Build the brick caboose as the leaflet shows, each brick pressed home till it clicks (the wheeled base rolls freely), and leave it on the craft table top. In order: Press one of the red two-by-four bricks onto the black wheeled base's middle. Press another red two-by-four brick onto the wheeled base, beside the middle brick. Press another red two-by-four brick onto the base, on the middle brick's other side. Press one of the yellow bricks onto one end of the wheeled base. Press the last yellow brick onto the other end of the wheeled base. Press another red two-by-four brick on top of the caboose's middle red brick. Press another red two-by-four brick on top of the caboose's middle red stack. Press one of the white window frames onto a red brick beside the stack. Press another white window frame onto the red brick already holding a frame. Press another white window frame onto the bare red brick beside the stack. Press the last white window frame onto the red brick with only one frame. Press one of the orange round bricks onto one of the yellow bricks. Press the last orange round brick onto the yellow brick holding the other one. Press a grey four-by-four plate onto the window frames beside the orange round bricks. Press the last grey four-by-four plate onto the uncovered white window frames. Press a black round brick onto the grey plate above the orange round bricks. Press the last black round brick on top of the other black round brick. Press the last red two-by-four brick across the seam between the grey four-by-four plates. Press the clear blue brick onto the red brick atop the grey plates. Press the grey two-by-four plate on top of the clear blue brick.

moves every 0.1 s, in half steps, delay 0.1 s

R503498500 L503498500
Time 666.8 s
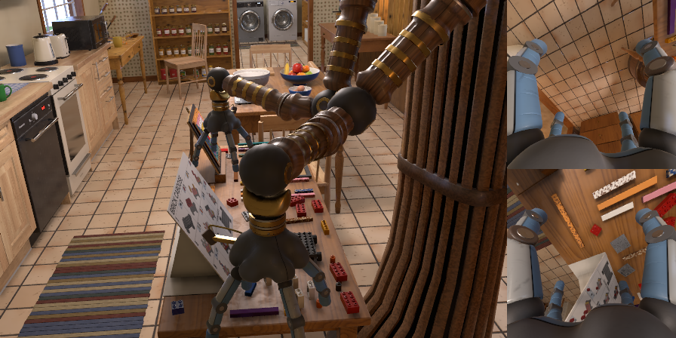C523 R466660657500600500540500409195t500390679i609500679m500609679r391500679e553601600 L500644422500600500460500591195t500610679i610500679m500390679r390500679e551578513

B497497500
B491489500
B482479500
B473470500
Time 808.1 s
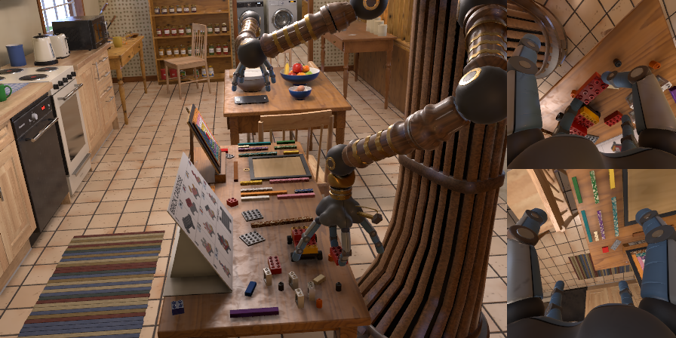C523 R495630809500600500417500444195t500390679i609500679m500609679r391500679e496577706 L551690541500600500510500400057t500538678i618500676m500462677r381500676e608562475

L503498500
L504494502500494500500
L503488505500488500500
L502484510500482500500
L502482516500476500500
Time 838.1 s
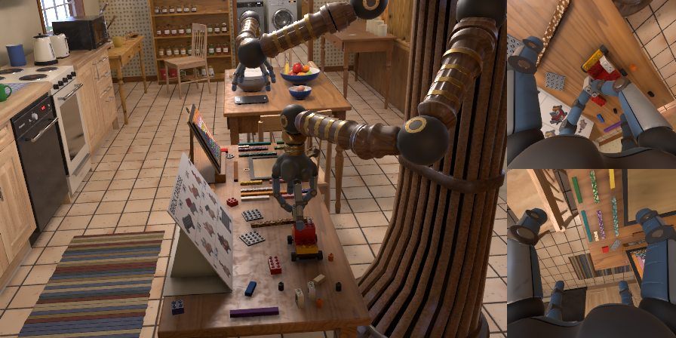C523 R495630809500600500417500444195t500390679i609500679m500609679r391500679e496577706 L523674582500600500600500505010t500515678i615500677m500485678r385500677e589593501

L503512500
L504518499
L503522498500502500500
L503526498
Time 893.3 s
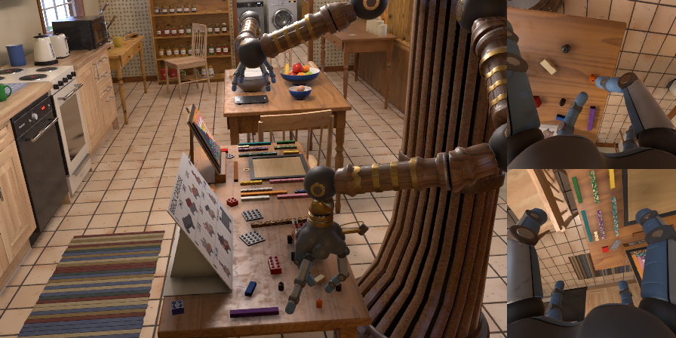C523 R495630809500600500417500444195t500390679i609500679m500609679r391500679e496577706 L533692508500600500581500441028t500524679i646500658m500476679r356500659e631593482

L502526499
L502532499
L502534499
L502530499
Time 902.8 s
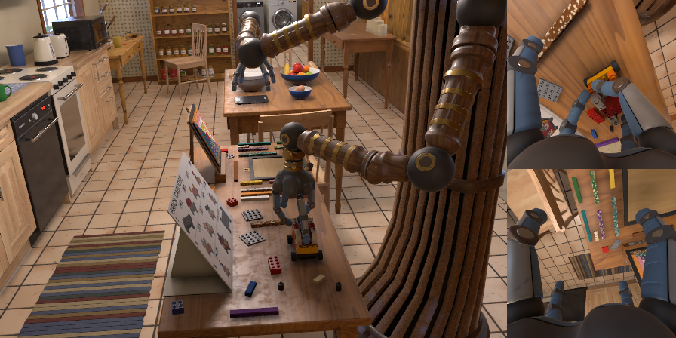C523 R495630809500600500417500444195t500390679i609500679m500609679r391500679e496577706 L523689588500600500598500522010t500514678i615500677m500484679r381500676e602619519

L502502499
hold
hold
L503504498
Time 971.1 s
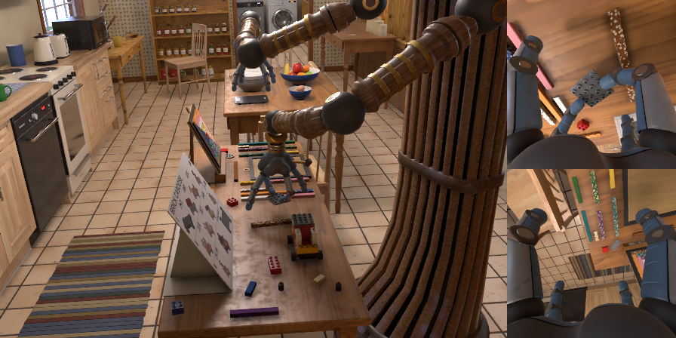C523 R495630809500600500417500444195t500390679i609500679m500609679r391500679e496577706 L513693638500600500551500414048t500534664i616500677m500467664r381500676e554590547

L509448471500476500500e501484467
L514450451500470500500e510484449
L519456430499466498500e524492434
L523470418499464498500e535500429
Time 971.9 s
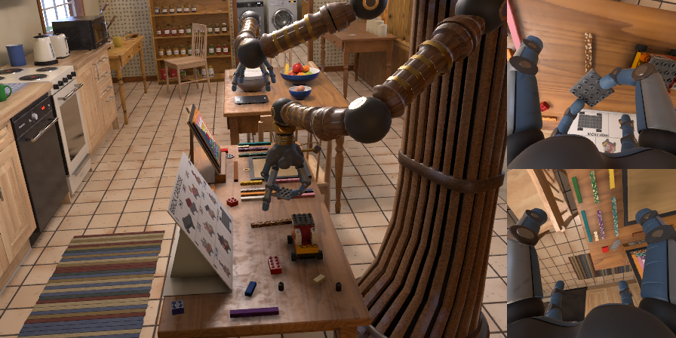C523 R495630809500600500417500444195t500390679i609500679m500609679r391500679e496577706 L519678613500600501584501445048t500534664i616500677m500467664r381500676e565588521

L524492412499464498500e557504438
L524492412499464498500e558502440
L524490412499464498500e560502443
L526492411499466498500e562502446
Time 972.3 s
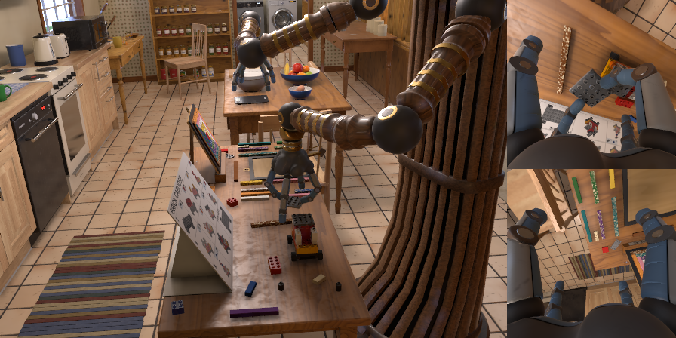C523 R495630809500600500417500444195t500390679i609500679m500609679r391500679e496577706 L524675592500600501596500474048t500534664i616500677m500467664r381500676e582589503

L524494412499466498500e563500451
L523498418499466498500e560502460
L520504427498470501500e556504468
L516516442498482501500e543504477
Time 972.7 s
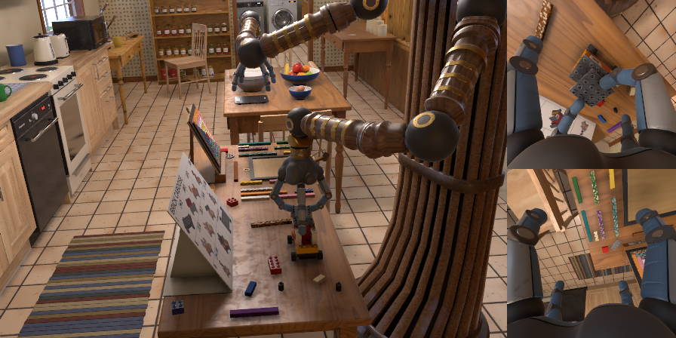C523 R495630809500600500417500444195t500390679i609500679m500609679r391500679e496577706 L529675573500600501600500499048t500534664i616500677m500467664r381500676e597590493

L513524459499492498500e528506488
L508522477e512504496
L505516489m500506497r501500500
hold
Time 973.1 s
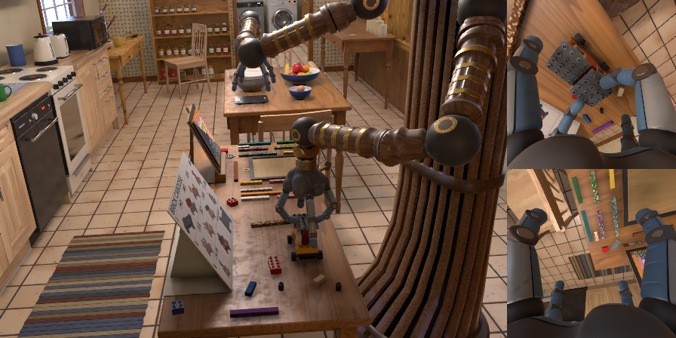C523 R495630809500600500417500444195t500390679i609500679m500609679r391500679e496577706 L530679565501600500600499506048t500534664i616500677m500467664r381500676e601591491

hold
Lt500495496r503500501
L502500499
hold
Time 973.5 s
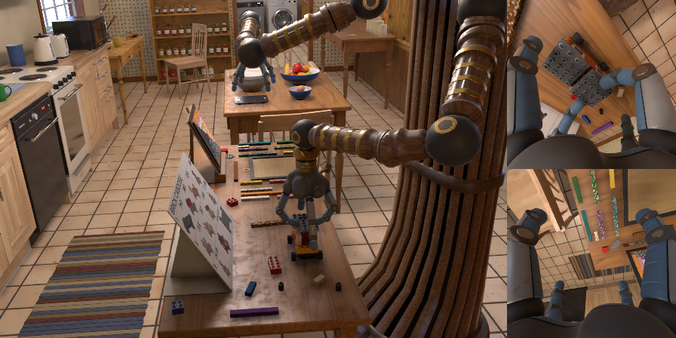C523 R495630809500600500417500444195t500390679i609500679m500609679r391500679e496577706 L531680565501600500600499505048t500533664i616500677m500466664r383500677e601591491

L500502500501498502500
L499502498
L500506497
L500508497
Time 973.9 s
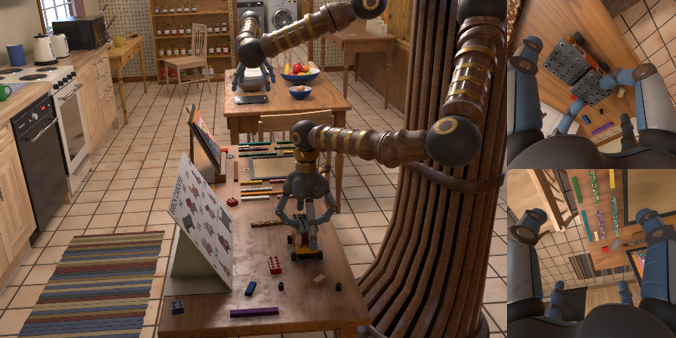C523 R495630809500600500417500444195t500390679i609500679m500609679r391500679e496577706 L530681565500600501600500506048t500533663i616500677m500466664r384500677e602591491

L502506499
L502504499
L503502500
L502502503
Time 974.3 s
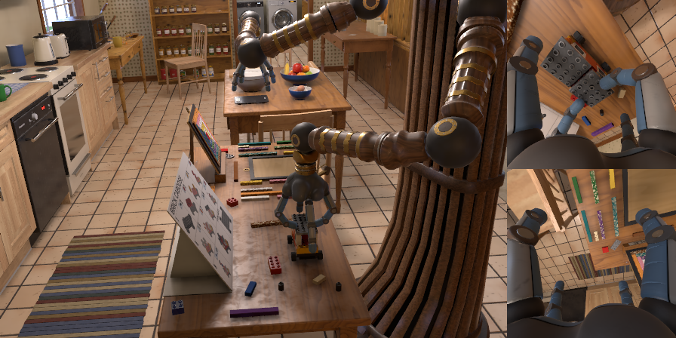C523 R495630809500600500417500444195t500390679i609500679m500609679r391500679e496577706 L530682565500600501600500506048t500533663i616500677m500466664r384500677e602592492

L502502503t500496498
L503502500
L503502500
L503502500
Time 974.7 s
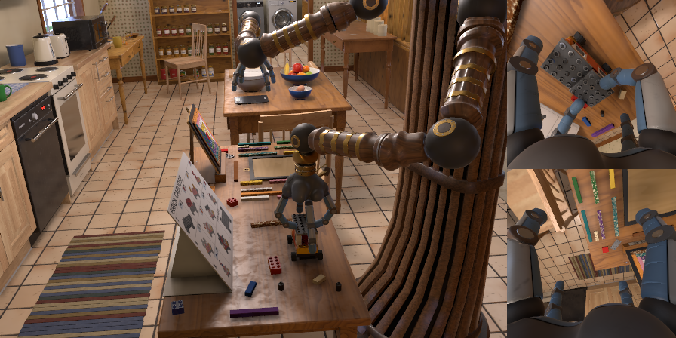C523 R495630809500600500417500444195t500390679i609500679m500609679r391500679e496577706 L530683566500600501600500506048t500533663i616500677m500466664r384500677e602592492

L503502500
L503504498
hold
hold
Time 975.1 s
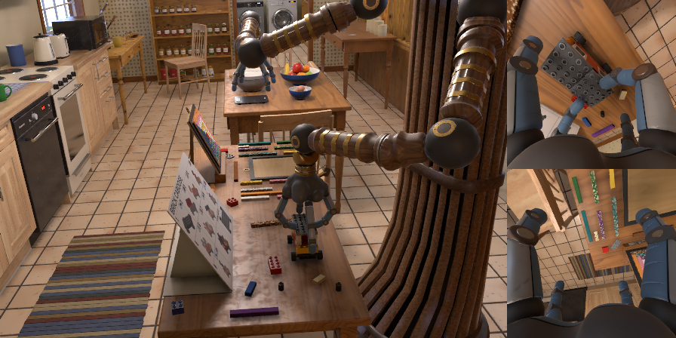C523 R495630809500600500417500444195t500390679i609500679m500609679r391500679e496577706 L530683566500600501600500506048t500533663i616500677m500466664r384500677e602593492

hold
L503498500
L503496500
L504496499
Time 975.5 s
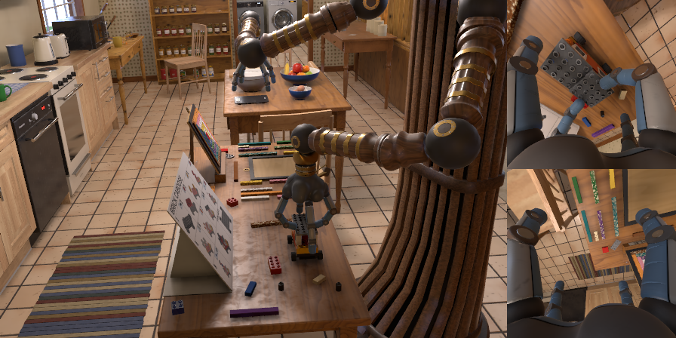C523 R495630809500600500417500444195t500390679i609500679m500609679r391500679e496577706 L530683566500600501600500506048t500533663i616500677m500466664r384500677e602593492

hold
L503500498
L503502498
L502502499
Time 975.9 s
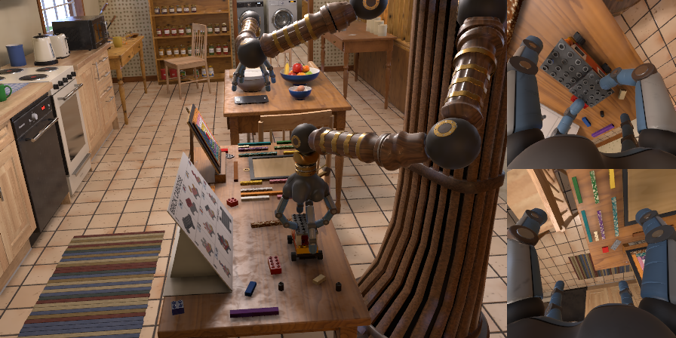C523 R495630809500600500417500444195t500390679i609500679m500609679r391500679e496577706 L530683566500600501600500506048t500533663i616500677m500466664r384500677e602593492

L503502500
L503502500
hold
hold
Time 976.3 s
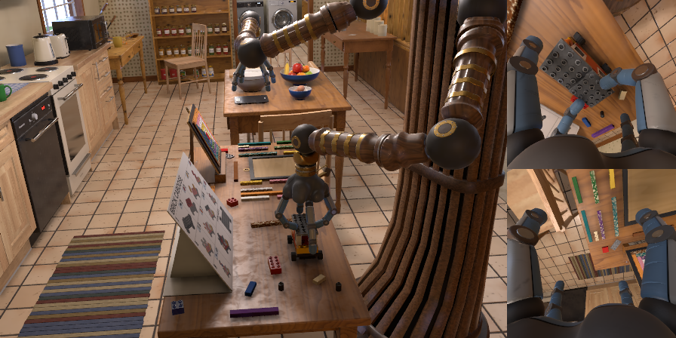C523 R495630809500600500417500444195t500390679i609500679m500609679r391500679e496577706 L530683566500600501600500506048t500533663i616500677m500466664r384500677e602593492

L503504498
L503508498
L502510499
L503512500
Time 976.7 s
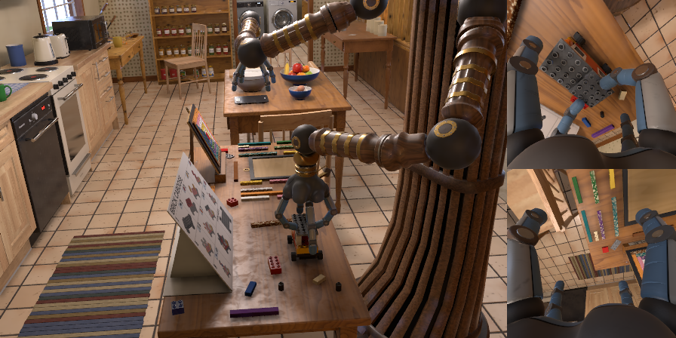C523 R495630809500600500417500444195t500390679i609500679m500609679r391500679e496577706 L530684566500600501600500506048t500534663i616500677m500466663r384500677e602593492

L503514500
L503516498
L503518498
L503520498
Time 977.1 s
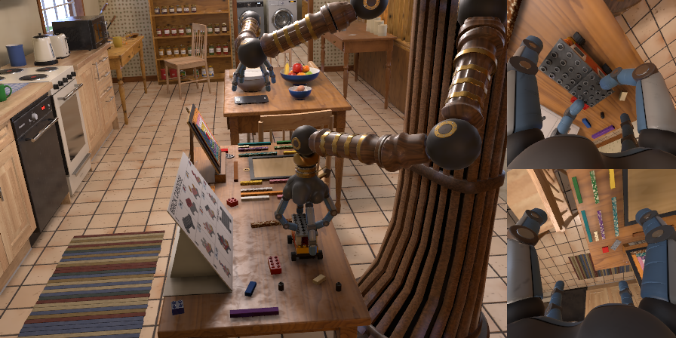C523 R495630809500600500417500444195t500390679i609500679m500609679r391500679e496577706 L530684566500600501600500506048t500534662i616500677m500466662r384500677e602593492

L503522498
L503524498
L503526498
L503528498
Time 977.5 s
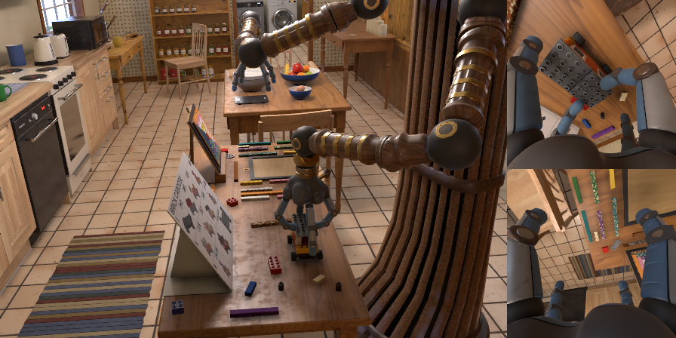C523 R495630809500600500417500444195t500390679i609500679m500609679r391500679e496577706 L530685566500600501600500506049t500534661i616500677m500465661r384500677e602594493

L503530498
L503532498
hold
L503528498e495506506
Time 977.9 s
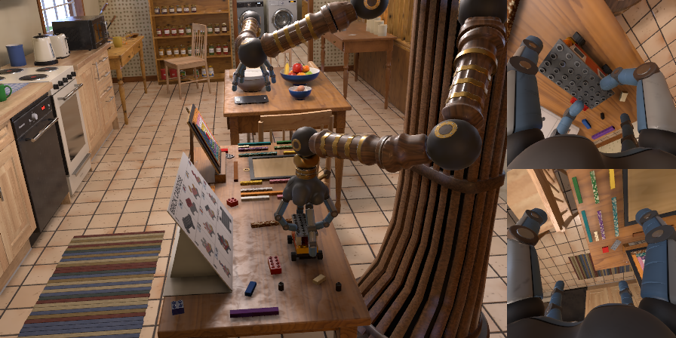C523 R495630809500600500417500444195t500390679i609500679m500609679r391500679e496577706 L530685566500600501600500506049t500534660i616500677m500465660r384500677e602594493

L503520498e495502503
L503512498e497502502
L503504498
L503500498
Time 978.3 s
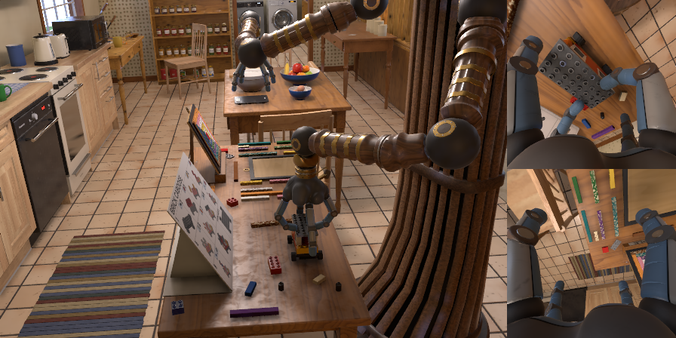C523 R495630809500600500417500444195t500390679i609500679m500609679r391500679e496577706 L530685566500600500600500506049t500534661i616500677m500466661r384500677e602593492

L503500500
hold
hold
hold
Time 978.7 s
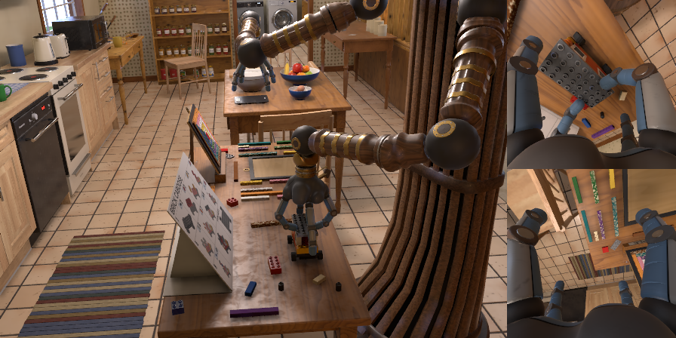C523 R495630809500600500417500444195t500390679i609500679m500609679r391500679e496577706 L530685566500600500600500506048t500533663i616500677m500466663r384500677e602593492

hold
hold
L503498498
L503494498t500497499m500506498
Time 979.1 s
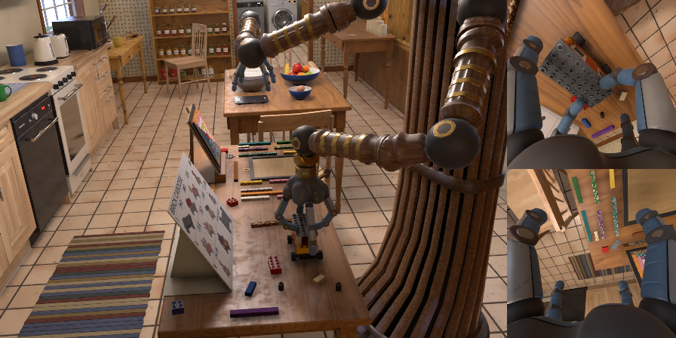C523 R495630809500600500417500444195t500390679i609500679m500609679r391500679e496577706 L530684566500600500600500506048t500533663i616500677m500466663r384500677e602593492

L503494500t500499499m500502499
Lt500501500m500499500
Lt500501501m500498501
Lt500504504m500497503
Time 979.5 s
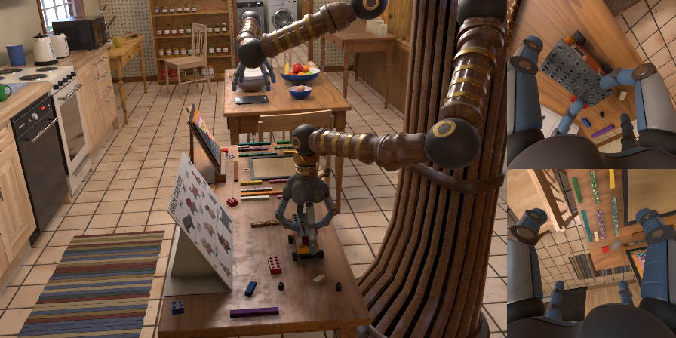C523 R495630809500600500417500444195t500390679i609500679m500609679r391500679e496577706 L530684566500600500600500506049t500534663i616500677m500466664r384500677e602593492

Lt500503504m500497505
Lt500506507i505500497m500494508r494500497
Lt500508510i517500491m500493510r484500491
Lt500507509i517500490r480500488
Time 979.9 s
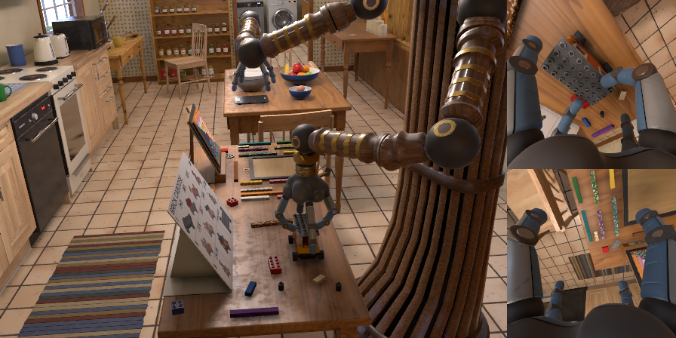C523 R495630809500600500417500444195t500390679i609500679m500609679r391500679e496577706 L530683566500600500600500506057t500536668i621500674m500459673r379500674e602592492

Lt500507507i516500490r480500488
Lt500506504i513500490r484500489
Lt500507503i512500490r490500492
L503510498i509500493r495500496
